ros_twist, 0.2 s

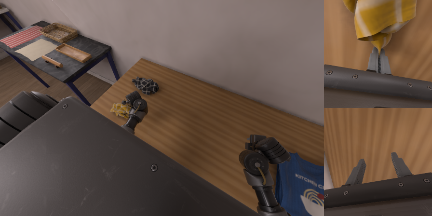R 504 -258 971, 42 -7 -91, -86 -35 -37, 59. L 405 410 835, 3 2 -100, 100 3 3, 2. Base. Head 31 57. Camera 110 36 1626, 46 28 -84, 52 -85 0

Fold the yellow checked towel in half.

right_twist: {linear: {x: 0.000, y: 0.000, z: 0.000}, angular: {x: 0.00, y: 0.00, z: 0.00}}
right_gripper: {position: 0.059}
left_twist: {linear: {x: 0.011, y: -0.012, z: 0.098}, angular: {x: 0.11, y: -0.15, z: 0.00}}
left_gripper: {position: 0.001}
cmd_vel: {linear: {x: 0.000, y: 0.000}, angular: {z: 0.00}}
head: {pan: 0.00, tilt: 0.00}
